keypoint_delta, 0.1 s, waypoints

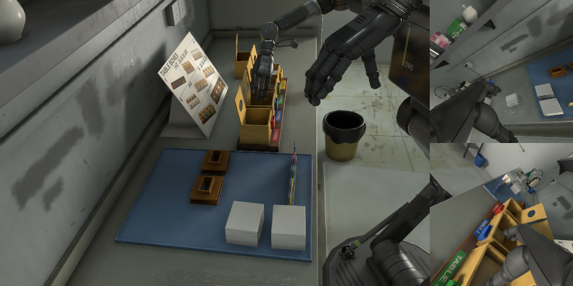R 129 702 1384, -14 99 2, -20 -1 -98, 96, tips 15 -12 123, 21 105 124, 4 106 125, -13 106 122, -28 104 103. L 194 320 618, 0 100 0, 98 0 18, 96, tips 15 12 123, 21 -106 124, 4 -106 125, -13 -107 122, -28 -104 102. Base. Camera 793, -5 56 83, 100 9 0

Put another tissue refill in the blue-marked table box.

R499479499500500501502502501t500497498i500504498m500503498r500503498l500503498 L500500499499500501499500501 B500500500
